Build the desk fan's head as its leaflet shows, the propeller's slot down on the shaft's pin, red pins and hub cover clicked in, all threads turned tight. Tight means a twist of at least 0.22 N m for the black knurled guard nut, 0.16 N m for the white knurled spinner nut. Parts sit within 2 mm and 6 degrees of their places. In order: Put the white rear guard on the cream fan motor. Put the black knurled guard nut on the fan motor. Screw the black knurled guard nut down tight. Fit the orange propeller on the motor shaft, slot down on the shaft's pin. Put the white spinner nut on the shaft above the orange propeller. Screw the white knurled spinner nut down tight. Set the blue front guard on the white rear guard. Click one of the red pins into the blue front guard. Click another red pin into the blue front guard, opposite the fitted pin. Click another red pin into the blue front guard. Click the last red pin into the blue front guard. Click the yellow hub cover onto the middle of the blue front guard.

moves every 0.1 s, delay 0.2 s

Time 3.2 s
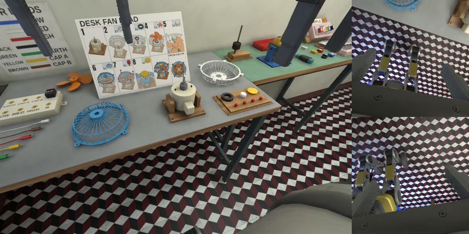C545 R550523311500600500591500542110e607484270 L463521315500600500591500542110e419479260 E475545

hold
B503500496
B510500484
B520499468
B530499453
R501501501 L501501502 B538498441
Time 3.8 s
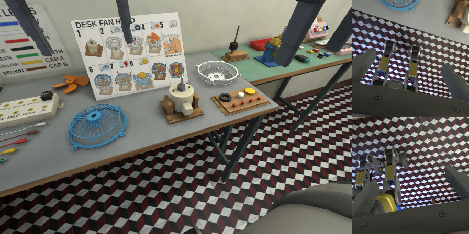C545 R550523311500600500591500542110e607484270 L463521315500600500591500542110e419479260 E475545

B543498433
B545497428
B544497429
B542497433
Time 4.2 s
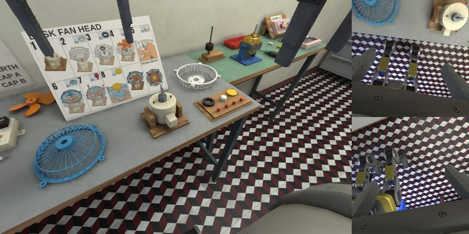C545 R550523311500600500591500542110e607485271 L463521315500600500591500542110e419479256 E475545

B537498441
B530498452
B520499467
B510500483
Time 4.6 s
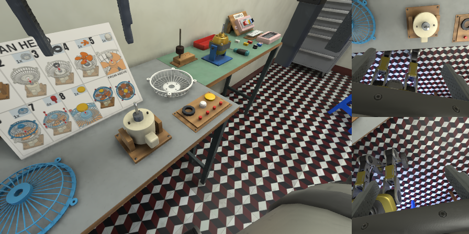C545 R550523311500600500591500542110e607485270 L463521315500600500591500542110e419479260 E475546

R500499499
R499499499 L499499498
hold
hold
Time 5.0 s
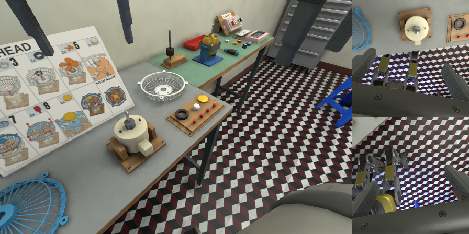C545 R550523311500600500591500542110e607484270 L463521315500600500591500542110e419479260 E475545

hold
E510501
E536502
E567504
E590505
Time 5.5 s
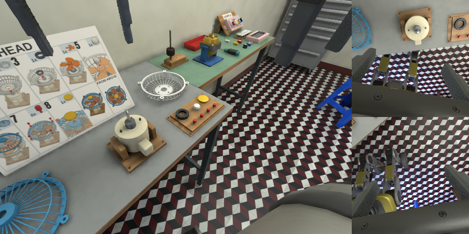C545 R551523310500600500592500540110e608484268 L465521316500600500592500540110e419479262 E477546

E592505
E572504
hold
hold
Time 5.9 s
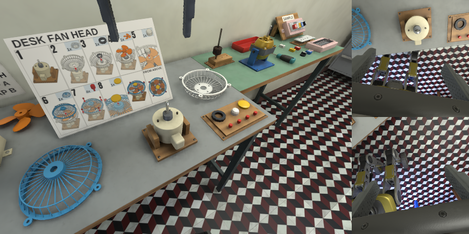C546 R575522287500600500600500506110e614484228 L496521322500600500600500506110e434478287 E497547

hold
hold
hold
hold
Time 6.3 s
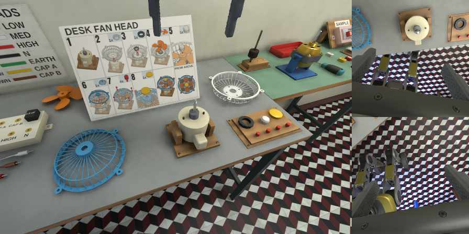C547 R580522279500600500600500496110e613484217 L505520322500600500600500496110e440478293 E502547

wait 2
L500502502500500499500
L500505504500501496500
L500509507499501493500e489503502
L500512509499501491500e486503501
L501515511500502489500e482505502
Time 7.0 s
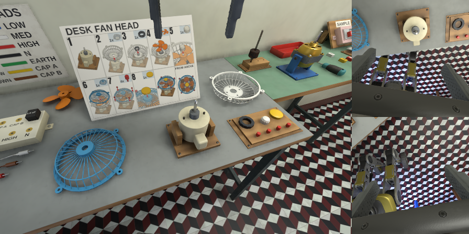C547 R580522279500600500600500496110e613484217 L505523324505600500600495495110e438479294 E502547

L500518514500502486500e477507502
L499519515500502483500e473509502
L498521516501501481500e470511501
L497522517502499480500e468513500
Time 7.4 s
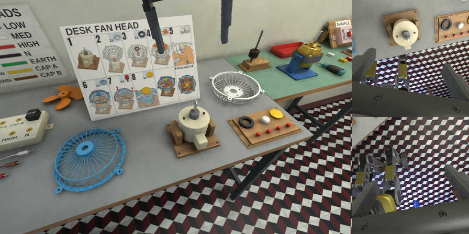C547 R580522279500600500600500496110e613484217 L505530329525597499597475493110e429482295 E502547

L495522518503498479500e466515498
L493522518503496478500e465517496
L491522517504494477500e464519494
L487520517505492478500e464519492
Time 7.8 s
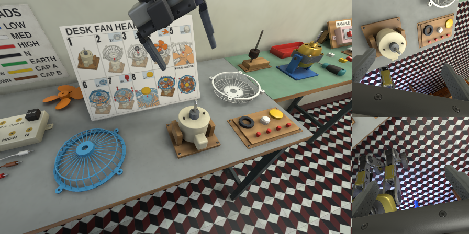C547 R580522279500600500600500496110e613484217 L504538336550587503587451493110e418486294 E502547

L483519517506490479500e465520490
L480519517507487480500e465521487
L476519516507485481500e468520485
L472517514507484483500e471520484
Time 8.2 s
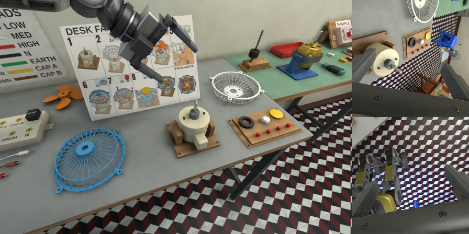C547 R580522279500600500600500496110e613484217 L496548344575563520565424499110e400497290 E502547

L469517512506482486500
L468517509506482489500
L468516507505482491500
L469515505504483493500
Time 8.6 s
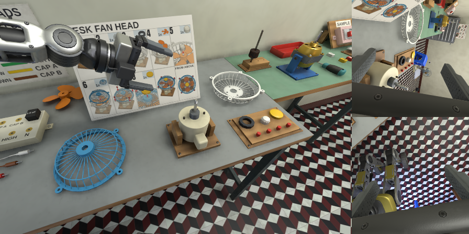C547 R580522279500600500600500496110e613484217 L485555348579545541548412504110e390504284 E502547

L471514502503484495500e484512484
L474513500503486497500e487512486
L478511500502488498500
L484508500501492498500
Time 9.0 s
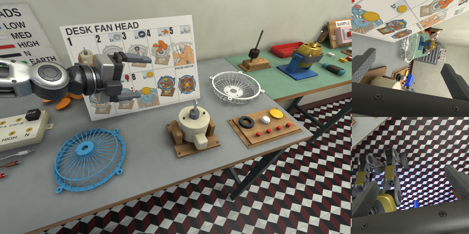C547 R580522279500600500600500496110e613484217 L471562350569534564537408510110e381512276 E502547

L490505499500495499500
L495503499500497500500
hold
hold
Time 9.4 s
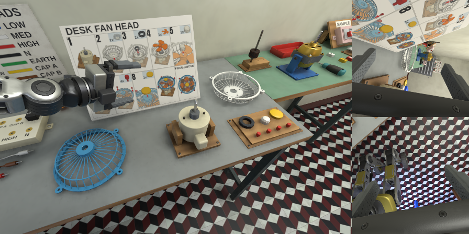C547 R580522279500600500600500496110e613484217 L466564349563533570534407512110e379513273 E502547

hold
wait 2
R503501501501501501500
R507504503502503501500
R512508506502505502500e511516502
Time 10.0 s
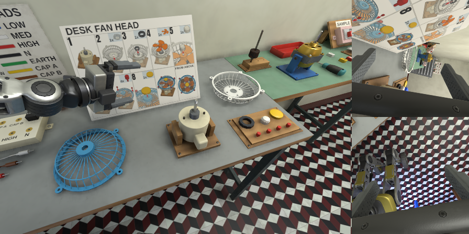C547 R581522279500600500600500495110e613484217 L466564349563533570534407512110e379513273 E502547

R515512508503507503500e516524504
R518515511503509504500e518530505
R518520513504509505500e518536509
R516524517504510505500e519542511
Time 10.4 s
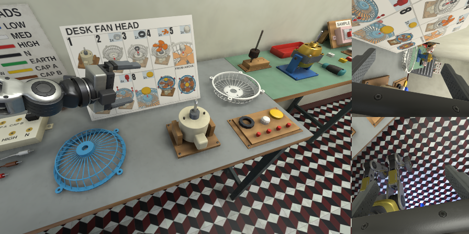C547 R587527283495600505599505486110e619494218 L466564349563533570535407512110e379513274 E502547

R513527520503510505500e517543517
R509529523502509504500e514543522
R503530526502508504500e511545527
R497530528502507503500e507544530
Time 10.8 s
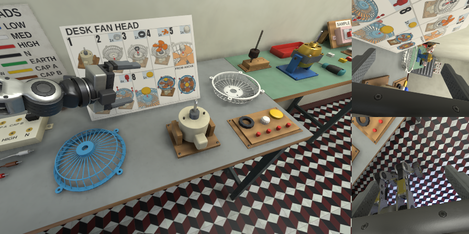C547 R592538291489599510595514473110e626512225 L466564349563533570535407512110e379513274 E502547

R492528529502506502500e503541532
R487525528502504502500e499535533
R483521527502503501500e496529532
R483517525503502500500
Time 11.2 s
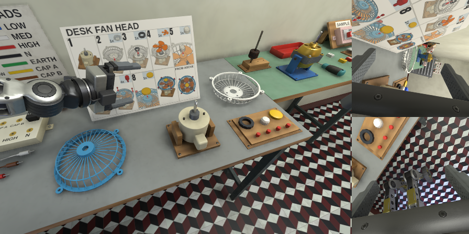C547 R590550301486598513592518465110e628527235 L466565349563533570535407512110e379514274 E502547

R483513521502502500500 L500499500
R486509516502501500500
R489506511 L500500500
R494503506501500499500
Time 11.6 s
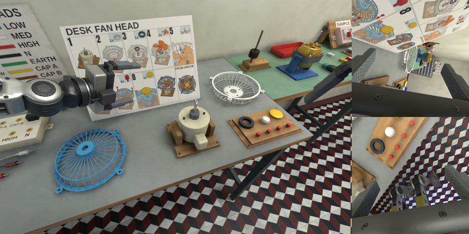C547 R582557312486598517591519463110e625538250 L466564349563533570534407512110e379513273 E502547

hold
hold
hold
hold
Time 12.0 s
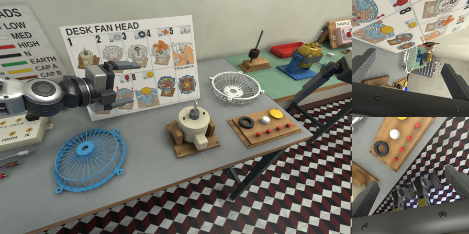C547 R581557314487598518591519463110e624540253 L466564349563533570535407512110e379513274 E502547

R496505512499504501500e497498510 L503498498500504500500
R493510525497508501481e493499522 L506496496499508501493
R490516537495514500500e487501534 L506496494498511503500
R489520543494519500463e483498539 L506496492497513505495
R487522546493524499500e479498541 L502497490495514508500
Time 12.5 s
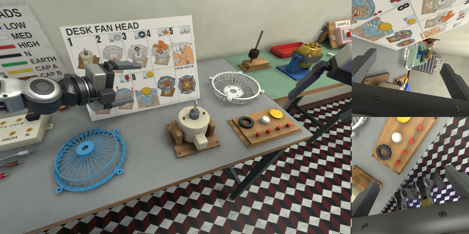C547 R579560320487598516588518455091e621540261 L468563348568534565536407510103e379513273 E502547

R488522547493527498476e474497543 L498501490494514510495
R488522548493527498500 L491504491494512512500e501489497
R488521548494527498488 L485506492493509514496e501489496
R488522546494525498500 L479506494493506516500e502486496
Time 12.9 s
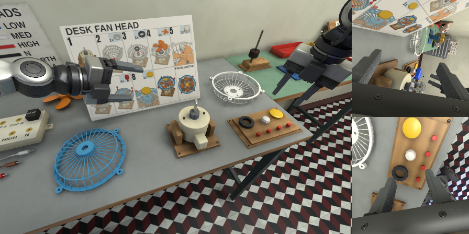C547 R574568337493599509570512430040e613539275 L468562345574545550547412508093e379509272 E502547

R489522542495522498500 L475507496492505517495e503486497
R491522534497516498500 L471507497492502517500e501491496
R493521524499510498500 L468506498493500517496e500494495
R496518513500506499500 L466503500494498517500e499497496
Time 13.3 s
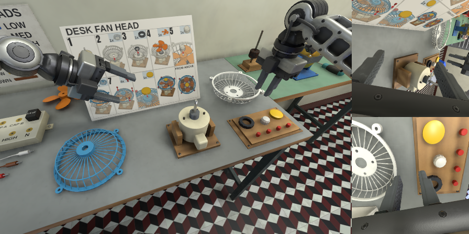C547 R569578358498600501538501408028e593539293 L458565342565568535569428512084e380504270 E502547

R499514505 L464502501494496517497e498499496
R500508501 L463500501494494517500e497502496
L461498501495493517496e497503496
R500501500 L460496501495492517500e497504497
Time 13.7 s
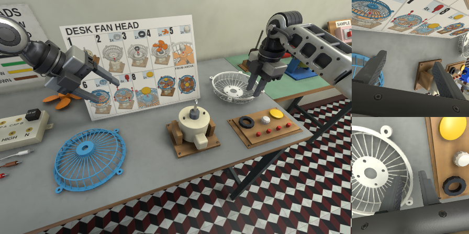C547 R567585363500600500531500405028e589541295 L443567342544585530583449521077e379503268 E502547

L461494501496491516500e497505497
L465494500497491514500e497505497
L470494500497492511497e498503498
R500499500 L479494500498495508500e499502500
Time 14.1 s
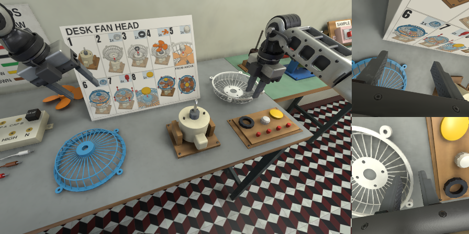C547 R567585363500600500531500405028e590541295 L429565342522593528589469533073e378505266 E502547

L486496500499497505500e500502501
L493498499499498503500e500502501
hold
hold
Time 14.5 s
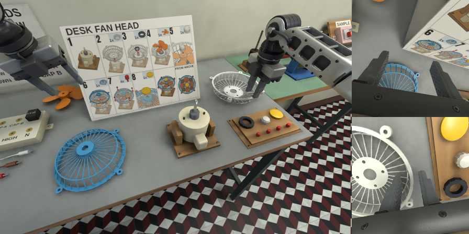C547 R567585363500600500531500405028e590541295 L418563342507596527589482541070e377506266 E502547

hold
hold
R500508500 L490503504
R500516500 L477507509501501502495e496513499
R500517500 L466512516501502503500e496518501
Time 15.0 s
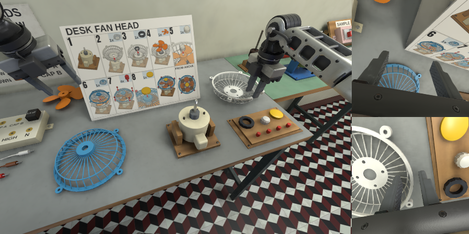C547 R567586363500600500531501405028e590541295 L418563342507596526589483542070e377507266 E502547

R500511500 L460515520501502505494
R500506499 L459517525501502506500
R500502499500499499472 L463519529501503507494
L468522534501503507500
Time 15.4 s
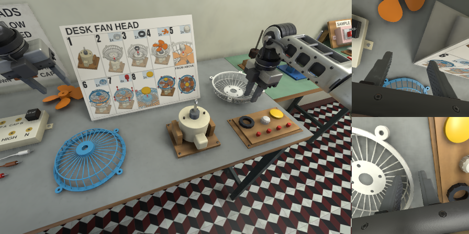C547 R567591363500600500531500405028e590543295 L403568349502596527591487539059e376512268 E502547

R500500501500500500500 L472523537501503506497
L476522537501503506500
L480522536502503505500
L486522529502502504500
